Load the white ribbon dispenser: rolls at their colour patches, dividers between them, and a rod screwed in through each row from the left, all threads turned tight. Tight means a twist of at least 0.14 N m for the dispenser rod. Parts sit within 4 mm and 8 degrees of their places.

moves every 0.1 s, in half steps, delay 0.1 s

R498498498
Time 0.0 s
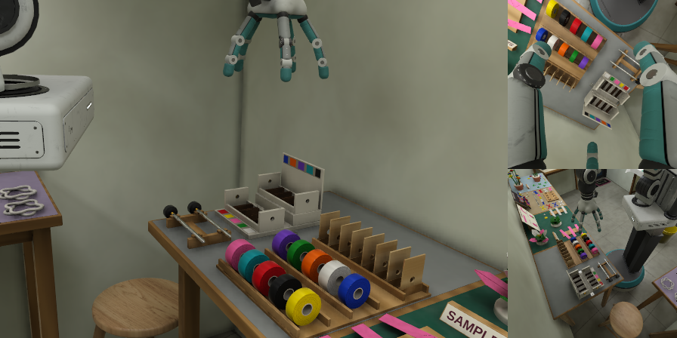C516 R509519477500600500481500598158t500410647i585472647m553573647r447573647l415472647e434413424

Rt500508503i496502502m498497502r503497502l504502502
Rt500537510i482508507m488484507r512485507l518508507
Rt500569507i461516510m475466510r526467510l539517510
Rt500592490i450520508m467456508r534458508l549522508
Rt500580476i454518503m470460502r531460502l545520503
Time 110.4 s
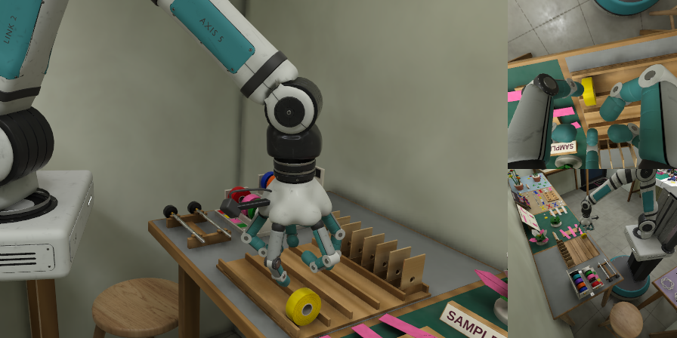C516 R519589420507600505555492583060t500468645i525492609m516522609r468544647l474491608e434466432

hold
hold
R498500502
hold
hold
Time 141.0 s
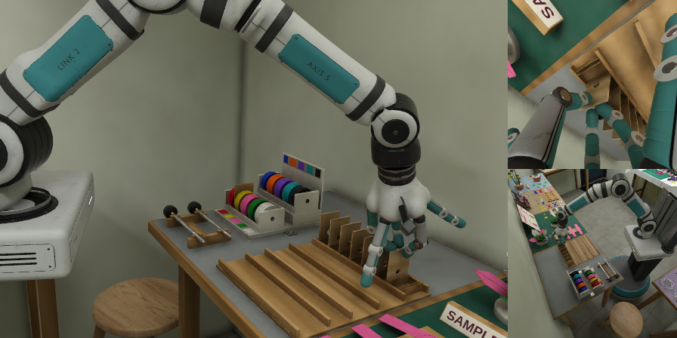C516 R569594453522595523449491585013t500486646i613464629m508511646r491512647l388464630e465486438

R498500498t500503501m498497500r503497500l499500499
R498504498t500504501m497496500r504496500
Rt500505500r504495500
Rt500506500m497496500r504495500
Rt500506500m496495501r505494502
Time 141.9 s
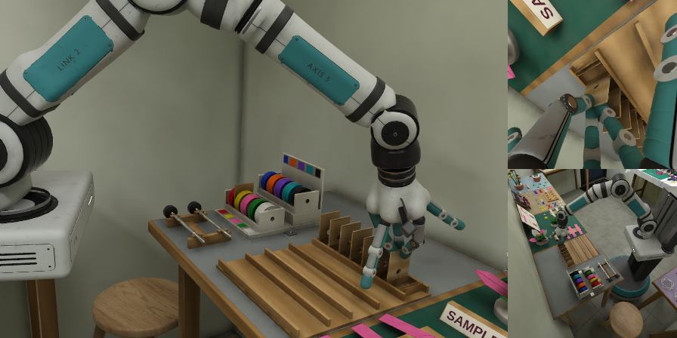C516 R569594453522595523449491585002t500491648i613464629m507506650r494506651l390464631e465486438

R498476500t500510494m493494492l506502505
R498460498t500508495i494502505m494493494l506502505
R496446500i494502505l506502504
R490430504t500507496i494502505r507491494l505501504
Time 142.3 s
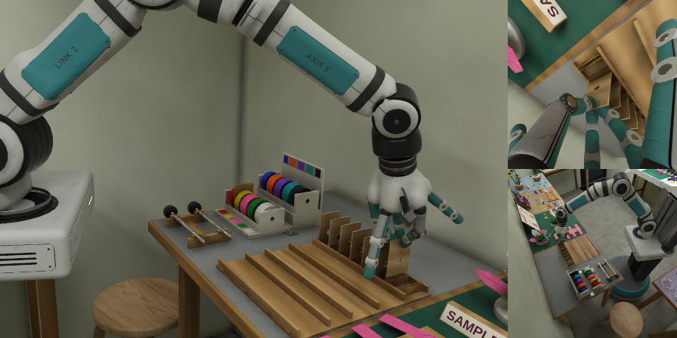C516 R569588453522595523449492585001t500493646i606466635m506508647r494508648l396466637e463484438

R480424512i494502504
R461440533i494502504l505501503
R445464557i495501503l503501502
R434484573i494502503
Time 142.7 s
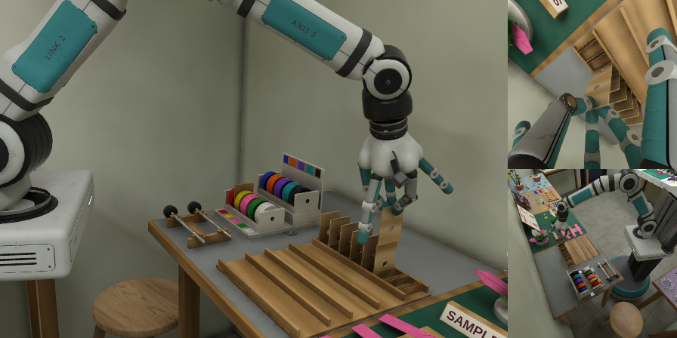C516 R563575458522595523449492586001t500493646i599468640m506508647r494508648l401468641e456478440

R430494576i495501503l502501501
R428498578i496501502
R430498578i496501502
R430498576l503501501
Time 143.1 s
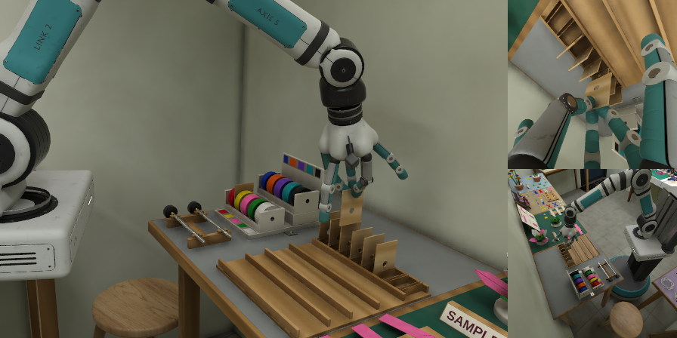C516 R548574475523595523449492586001t500493646i594470643m506508647r494508648l404469642e444471444

R430500576i497501501l503501501
R430498578i497501501l503501502
R432498576l504501502
R430498576
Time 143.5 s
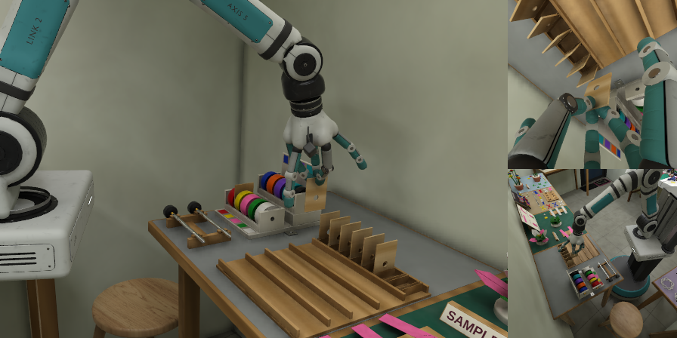C516 R534574490523595522449492586001t500493646i590471645m506508647r494508648l407470643e434467448

R430498576l502501501
R430498576l501501500
R430498576
R430498576l501500500
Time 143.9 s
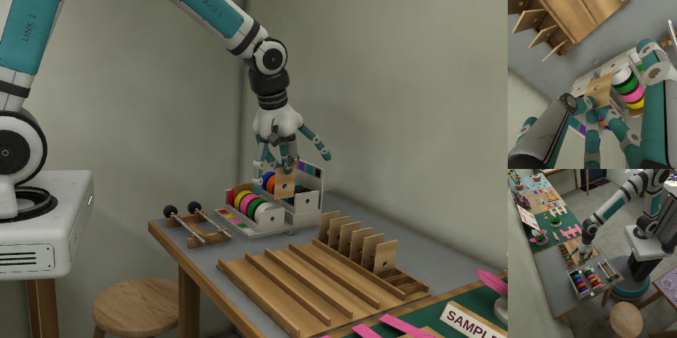C516 R519574506523595522449492586001t500493646i589471645m506508647r494508648l410471645e427465451

R432498574
R440502567
R453504555
R469508537
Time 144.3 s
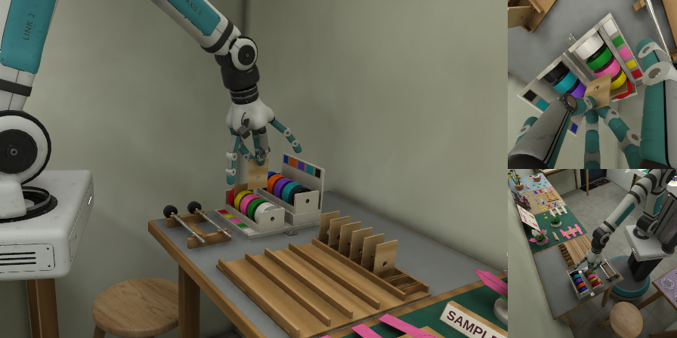C516 R504575524523595522449492586001t500493646i589471645m506508647r494508648l411471645e422464453

R482510522
hold
hold
R500498498502500500500
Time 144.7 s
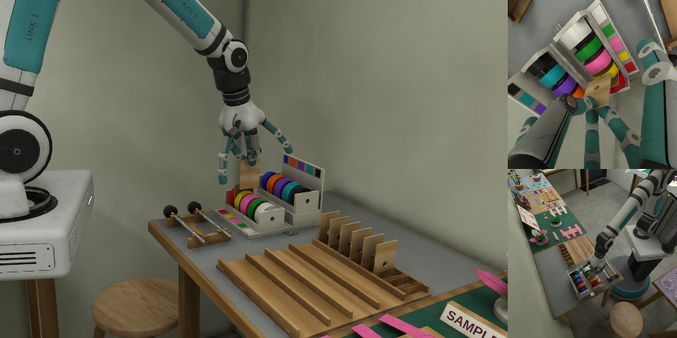C516 R500576529522595523449492586001t500493646i589471645m506508647r494508648l411471645e422464455

hold
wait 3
R498496496
R500496496
hold
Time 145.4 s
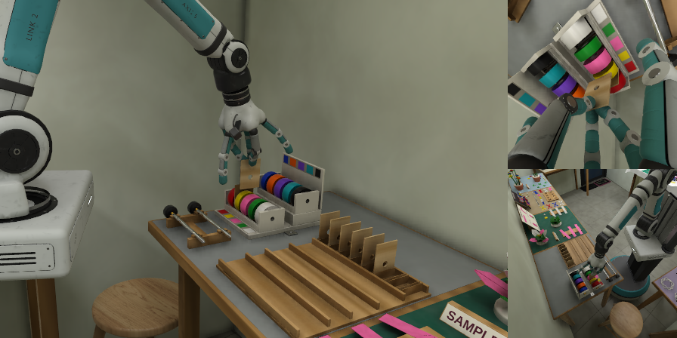C516 R500576529522595523449491585001t500493646i589471645m506508647r494508648l411471645e422464455

hold
hold
R500514498498498504500
R504530500496498508500
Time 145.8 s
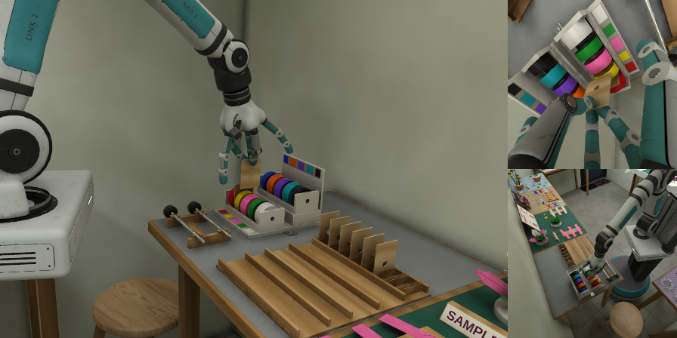C516 R501576528522595523449491585001t500493646i589471645m506508647r494508648l411471645e422464455

R506536502494498512500
R506536502492498514500
R506532502494500512500
R504530500496500510500
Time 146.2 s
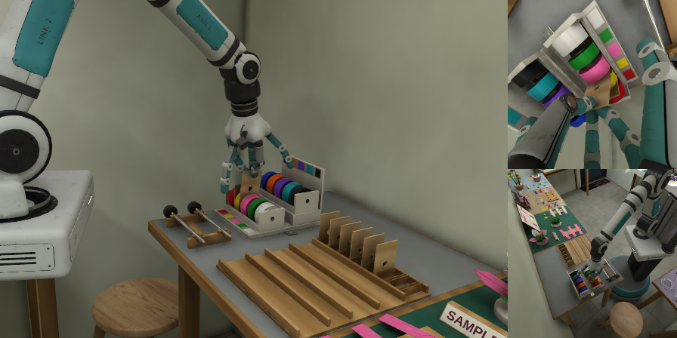C516 R502585529513598518448491585001t500493646i589471645m506508647r494508648l411471645e429467461

R500524498
R500516498
R500508500500500498500
R500504500502500496500
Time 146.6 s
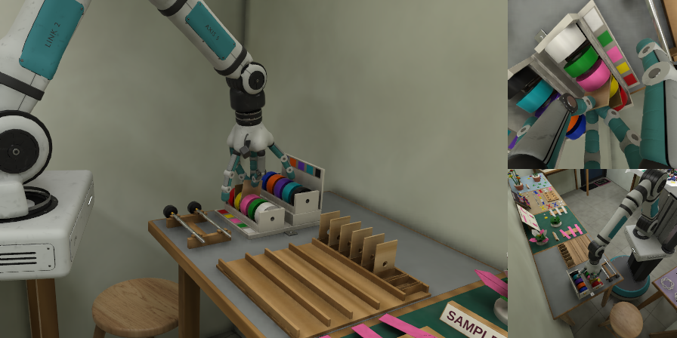C516 R503590529510598517449491585001t500493646i589471645m506508647r494508648l411471645e433470464

R496502496506500488500
R490504492510500482500
R486506492510500484500
R488510492508500488500
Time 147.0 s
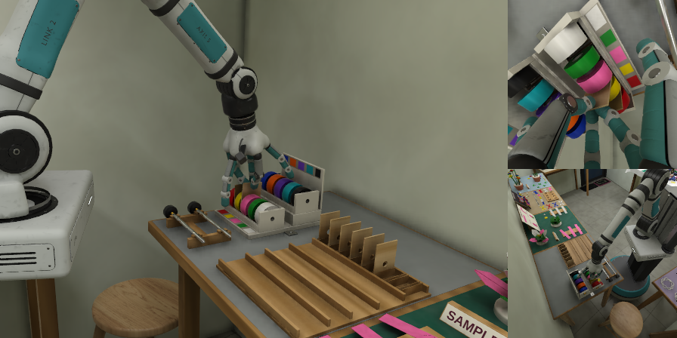C516 R502591529518596522448491585001t500493646i589471645m506508647r494508648l411471645e430468462

R492510494504500492500
R496506496
hold
hold
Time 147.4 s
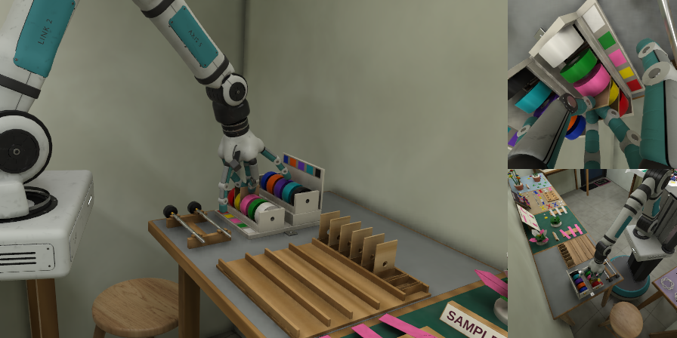C516 R501593528523594524447491585001t500493646i589471645m506508647r494508648l411471645e429468461

R498498498
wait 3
R498500498t500504498m497496497r504495497
Rt500499500m500499500r500499500
Rm500501500r500501500
Rm501501500r500501500
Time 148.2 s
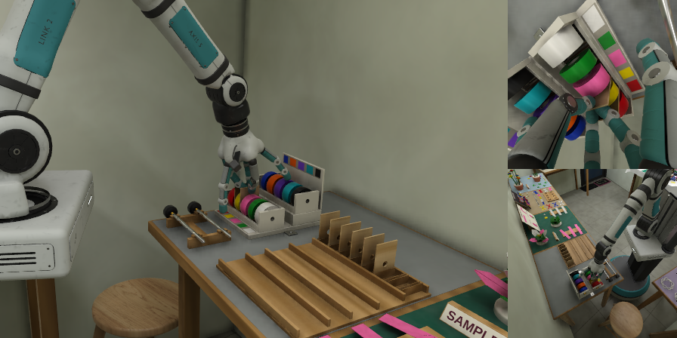C516 R501593528523594524447491585002t500493646i589471645m506508647r494508648l411471645e429468461

Rt500500499r500501499
Rt500499499m501501499r499501499
R500496498t500495500i502499499m502504500r497504499l498500499
R500494498t500493500i512496494m502503499l488496494
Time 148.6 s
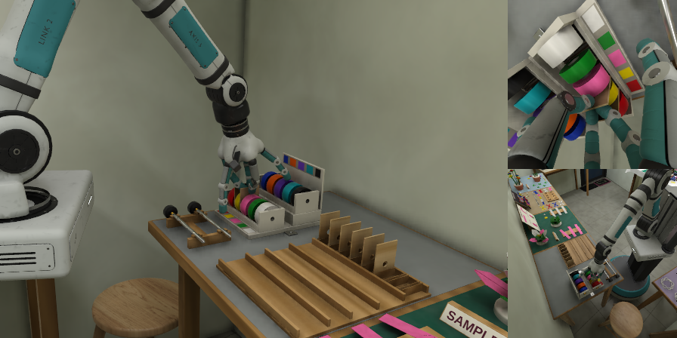C516 R501593528523594524447491585006t500491646i589471645m508509647r493509648l411471645e429468461

R498486496t500495501i516495491m501502500r499502499l487496492
R498478496t500498501i515495490l487496492
R498468498i511496491l488496491
R502462496i510497492l490497492
